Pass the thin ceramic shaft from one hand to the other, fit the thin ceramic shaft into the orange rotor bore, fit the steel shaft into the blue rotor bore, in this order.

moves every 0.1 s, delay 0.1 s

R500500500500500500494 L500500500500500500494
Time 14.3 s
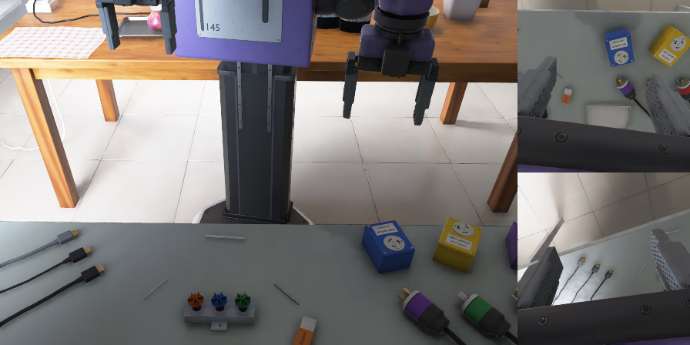C539 R447584441500600500598500482094e392522504 L545594400500600500598500482094e592535469

R500503496499501500500 L498500499500501501500
R501508490498502501494 L495500496500504502500
R503518479497504502500 L490499492499508505494
R504528466495506503494 L484498487499513508500
R506537455493508503500 L479498483499517511494
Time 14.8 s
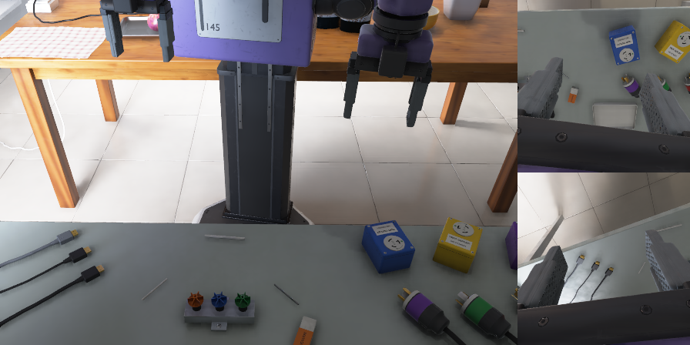C539 R448588437499600498598501479077e393522502 L543593398497600499597503476082e592535468

R506542449492510503494 L477498480499519512500
R506544447491510504500 L475498480499520513494
R506544447490510504494e527515463 L475497480498520513500
R507544447490510504500e530518463 L474497481498520513494
R507544446490511504494e531522463 L475497481498520513500
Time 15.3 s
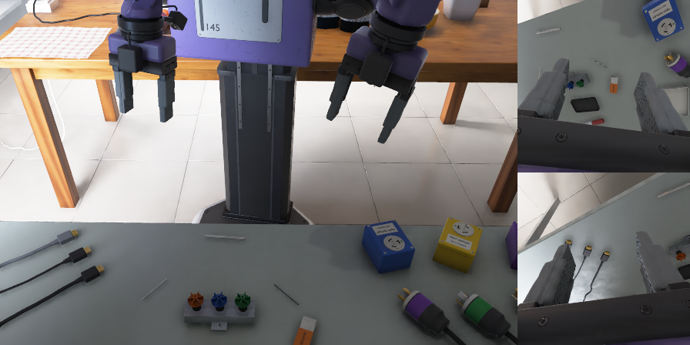C539 R451607413491599486593503464065e405529483 L532592389477597502583520447064e588541460

R507544446490511504500e532527463 L475497481499521513494
R506545446490510504494e533531464 L475497481499521513500
R506544446490510504500e534535467 L475497481498520513494
R505544446490510504494e535540468 L475496482498520513500
R506543447490510504500e537545471 L476496482498520513494
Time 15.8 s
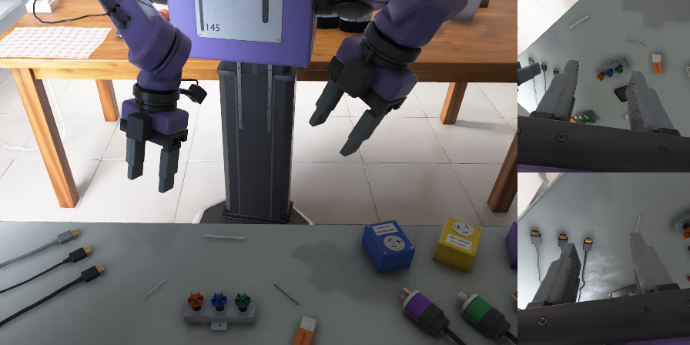C539 R454624392483596477587503451047e417539471 L522591382462592509561531427052e582546452

R506544447490510504494 L476496482499520513500
R506543453491509503500 L476497482499520513494
R505541461492507503500 L477496483499519512500
R503533474494505502500 L480497486498516511494
R502524485 L485497490499512508500
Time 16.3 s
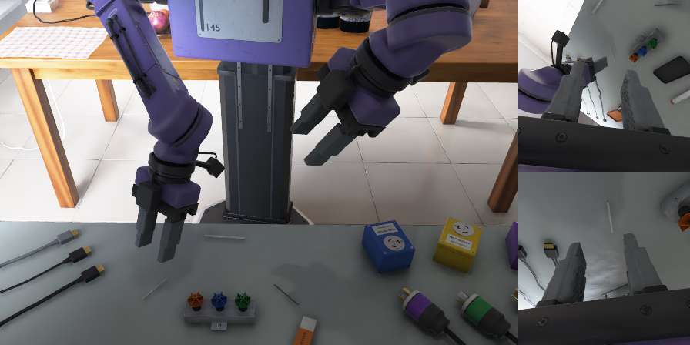C539 R457644372474591468579501439041e435565460 L512589373449584521527539412034e564555441

R500514494 L491498494499507505494
L496499498
hold
hold
L500500500500500500500
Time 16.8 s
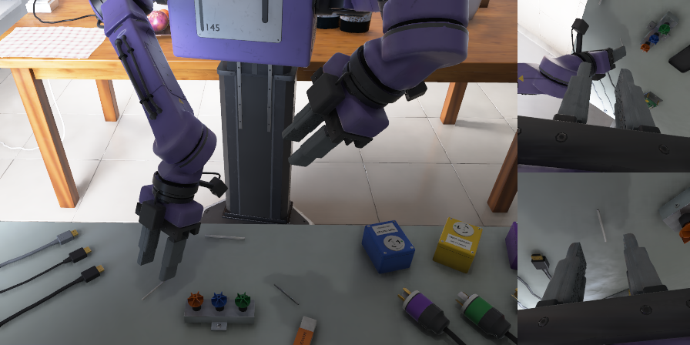C539 R457648370474591467578500438041e436569459 L510589372447581524520539410028e557558439

hold
L499500500
R500500500500500500494
R500504500
R500511500500500500494
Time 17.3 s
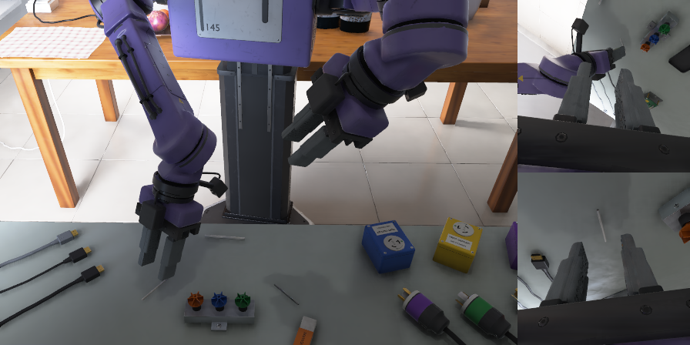C539 R457648370474591467578500438035e436569459 L510589372447581524520539410028e557558439

R499517499
R499520499500500500494
R499518499
R500514500500500500494
R500509500
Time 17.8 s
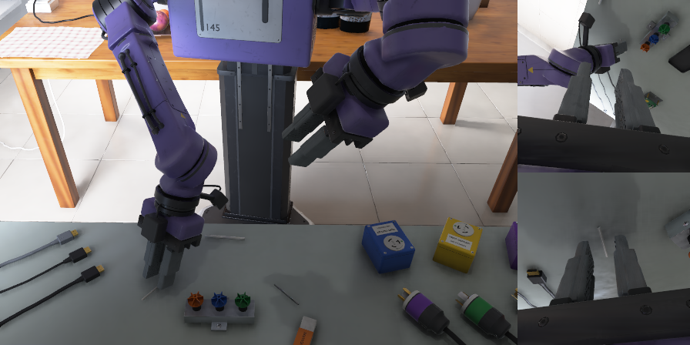C539 R457655370474591467578500438019e437574459 L510589371447581524520539410028e557558439

R500506500
R500504500
hold
hold
hold
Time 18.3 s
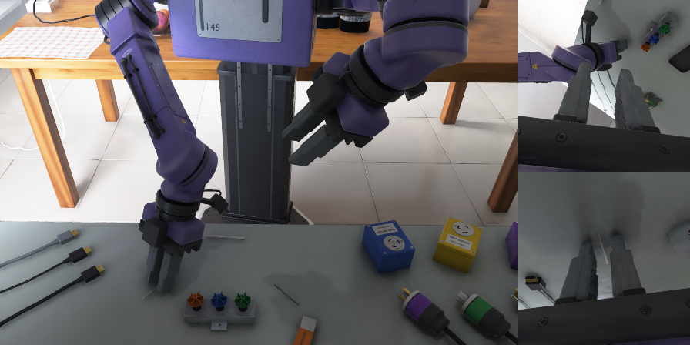C539 R457657370474591467578500438019e438576459 L510589372447581524520539410028e557558439

hold
R500500500500500500494
hold
R499500500500500500496
hold
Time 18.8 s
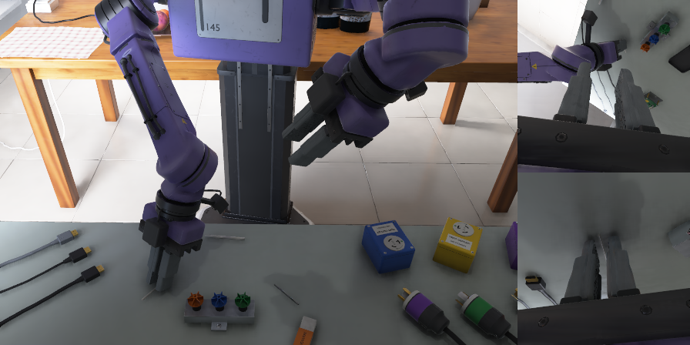C539 R457657370474591467578500438007e438576459 L510589372447581524520539410028e557558439

R499500500500500500497
hold
R500500500500500500497
hold
hold
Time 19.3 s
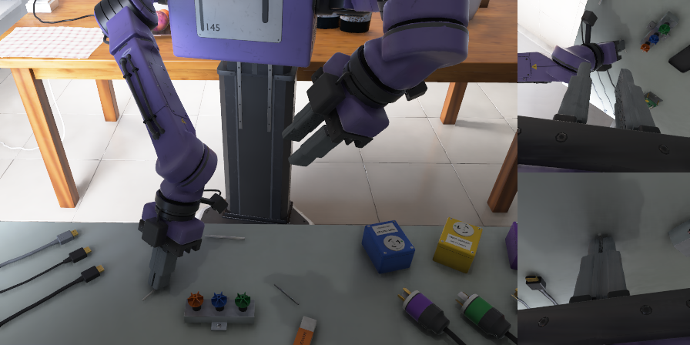C539 R456657370474591467578500438001e437576459 L510589372447581524520539410028e557558439

R500495500500500500504 L498501501500501501500
R500490501499499500500 L494502502
R500483501496497500500 L489504503500503502500
R501480503492493499500 L484505505500504502500
R502479504488490498500 L480506507499505503500
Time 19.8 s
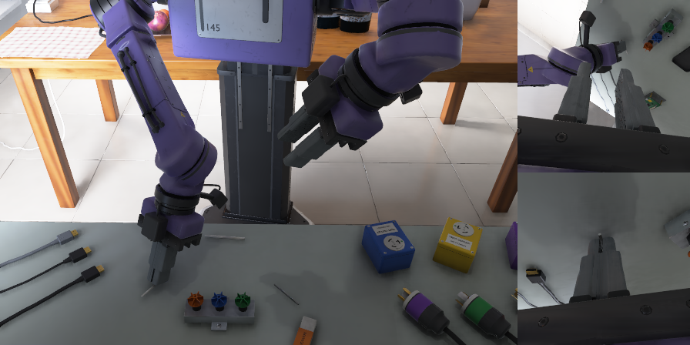C539 R457653370474590464580499440002e436572459 L507590372446581525517539410028e557558439

R502481506486487498500 L478507507499505503500
R503483507484485497500e482458511 L478507507499505503500
R504484508483484497500e486461513 L478507507500505504500
R504484508483484497500e490465513 L478508507500505504500
R504484509483484497500e490470513 L478508507500505504500
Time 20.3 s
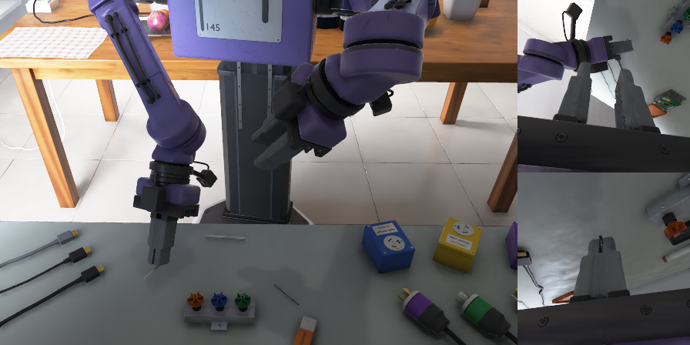C539 R458645372487579441590484459002e428555462 L498593375445578528508539408028e555560439

R504484509483484497500e485478511 L477508507500506503500
R504484510483484497500e474487509 L477508507499506503500
R505484510483484497500e463497507 L477508508499506503500
R505483509483484497500e456505506 L477508507499505504500
R506482509482484497500 L478507507500505504500
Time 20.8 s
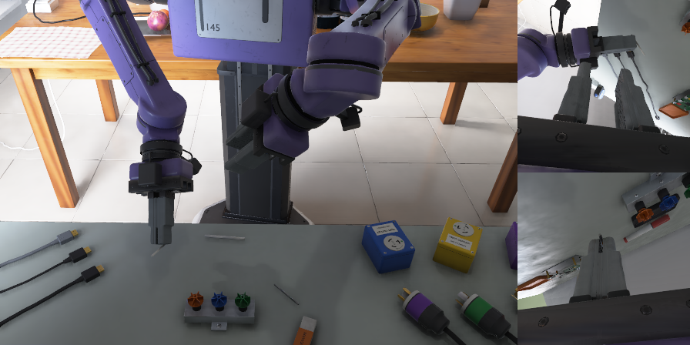C539 R460638377509561421596472489002e416546467 L487597378443576533498539408028e550562438

R506481509482484497500 L478507507500505504500
R506481509481484497500 L478507507500505503500
R505481509481484497500 L477508507500506503500
R504482510481484497500 L478508507499505503500
R504481510482484497500 L478508507499505504500
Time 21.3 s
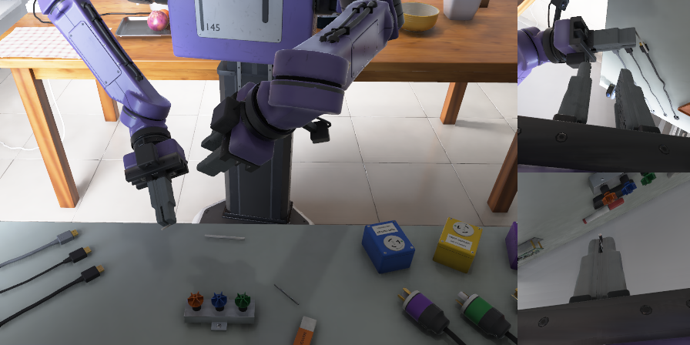C539 R462630381529540413594469517002e400552469 L479600381443573537489538408028e544565437

R504482511482484497500 L479508507499505504500
R504482512482484498500 L480508507500505503500
R504482512481484498500 L483508506500504502500
R503482512481484497500 L486508506500503502500
R503483512482484497500 L491508505
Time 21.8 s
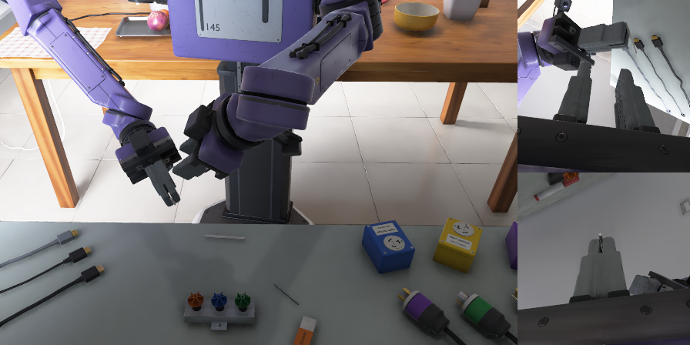C539 R464623386550516415585474546002e385563475 L470603383442571541481537409028e536569438

R503484511484485497500 L496509505
R502487509487488498500e486520510 L499509504
R501491506490492499500 L499508504
R501496504 L499506503
L499504502
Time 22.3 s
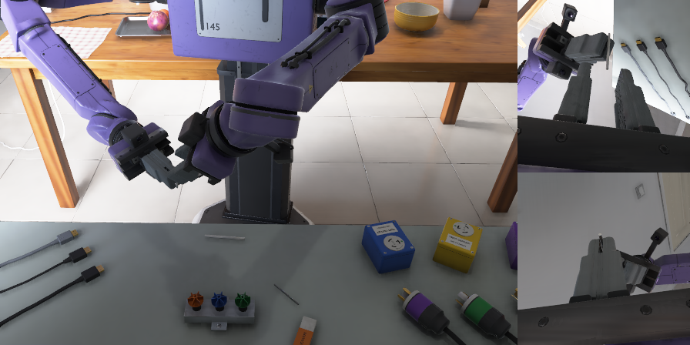C539 R465617391566498425574482565002e377573480 L468607385442570541480536409028e539569437

L500502501
hold
hold
hold
L500502501500500500494
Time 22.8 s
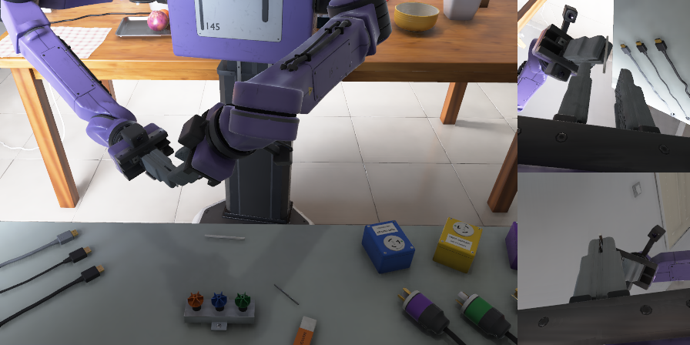C539 R465617391566497425574483565002e377573480 L468608385442570541480536409028e540569437

L499504502
L499507503500500500494e506505499
L499509504500500500494
L499509504
R500499500 L499507504
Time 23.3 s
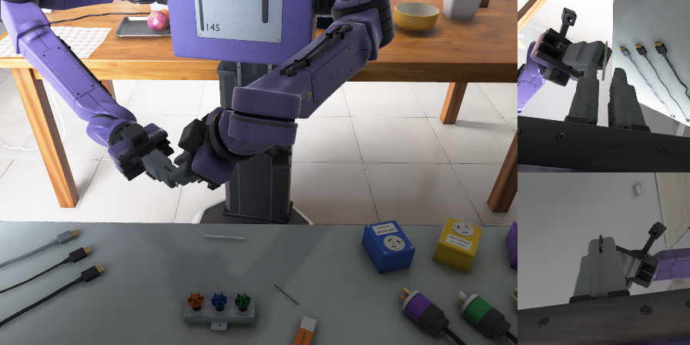C539 R465617391566497425574483565002e377573480 L468611387442570541480537409016e542570437

hold
hold
hold
L500500500500501500494
hold
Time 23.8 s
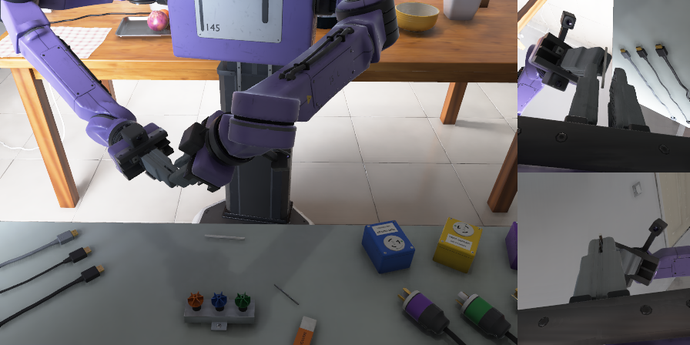C539 R465617391566497425574483565002e377573480 L468612387442570541480536409016e543570437

hold
L500499500500500500497
hold
L500500500500499500497
L500500500
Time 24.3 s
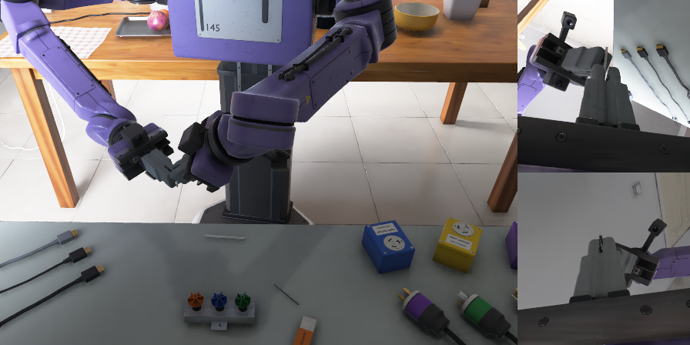C539 R465617391566497425574483565002e377573480 L468612387442570541479537409001e542571437

hold
hold
hold
R500500500500500500520 L500500500500500500504
hold
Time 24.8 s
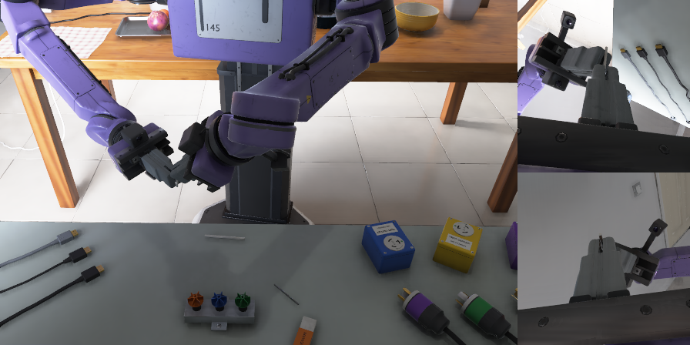C539 R465617391566497425574483565013e377573480 L468612387442570541480537409001e543570437

hold
hold
R499501502 L501498499
R496503506 L501495497
R491506513 L502495491498498499500
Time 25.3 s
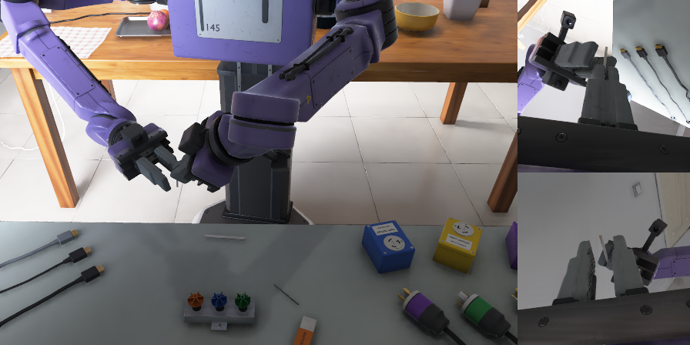C539 R465617391566497425574483565022e377573480 L468611387442570541480537409001e543570437

R485509521 L503497485496495497500
R480507528 L505505477493490495500
R476502534 L506514472490486494500
R477496533 L507522467488484493500
R481494528 L508525466487483492500
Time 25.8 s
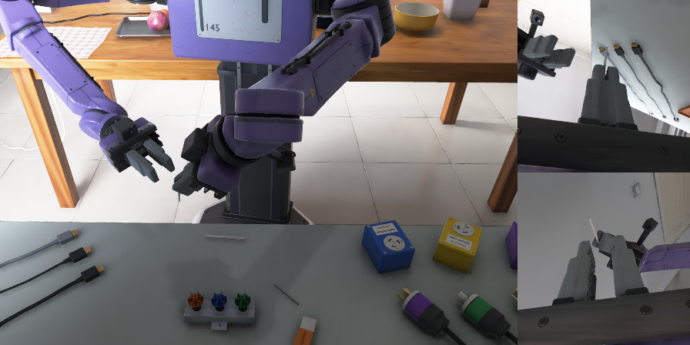C539 R456619403566497424574483565022e368573490 L470614377442577526495528404001e542569437

R488494518 L508526465487482491500
R494497509 L508527464486481491500
R498498503 L508527465487482492500
L509526466487483492500
L508524471489485493500
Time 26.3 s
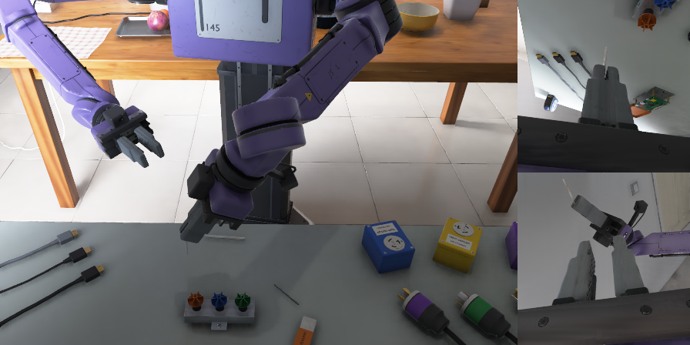C539 R453618407566497425574483565022e365573496 L473625363450586497523510403001e543568437

L506523478491488494500
L503520486494492497500
L501515493
L501509497
hold
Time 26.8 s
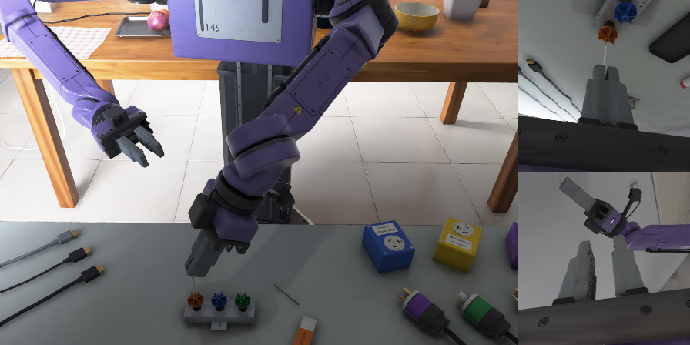C539 R453618407566497425574483565022e365573496 L475633357455588484534500406001e541570437

hold
hold
L500501501500500499500
hold
L499502501
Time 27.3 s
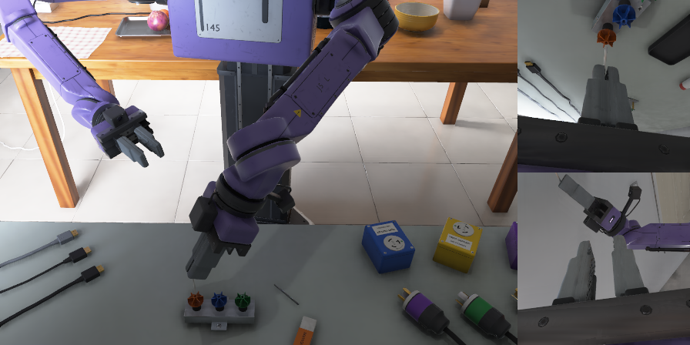C539 R453618407566497425574483565022e365573496 L475634357456588484534500406001e541570437

L499503501500500499500
L499504500
L500505500
L500505500
L500505500
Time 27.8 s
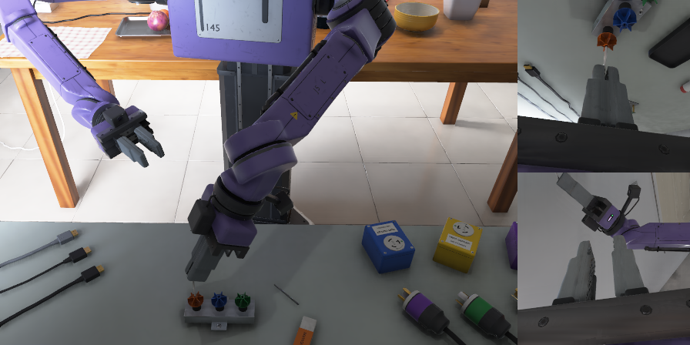C539 R453618407566497425574483565022e365573496 L475635357457589484534500406001e540570437

hold
hold
hold
L500504501
L500509501
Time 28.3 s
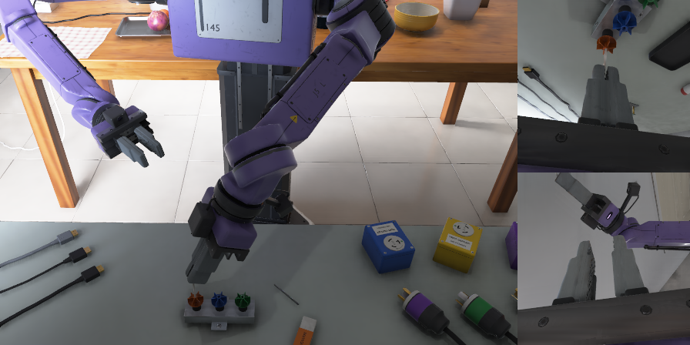C539 R453618407566497425574483565022e365573496 L475636357457589484534500406001e540571437

L500515500
L500518500
L500518500
L500516500
L500512500
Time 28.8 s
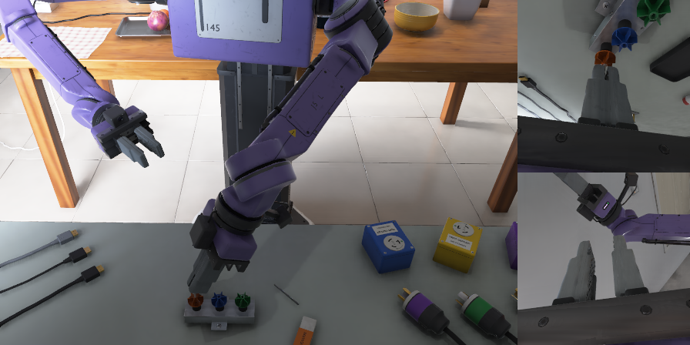C539 R453618407566497425574483565022e365573496 L475643357457589484534500406002e540574437

L500508500
hold
hold
hold
L500501500500500500511
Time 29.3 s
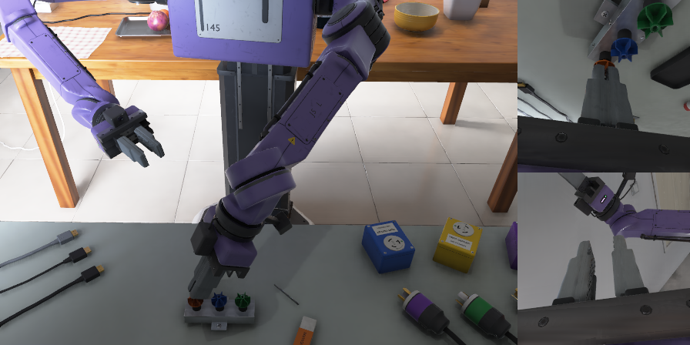C539 R453618407566497425574483565022e365573496 L475645357457589484534500406002e539576437

hold
hold
hold
L501497501
L501492501
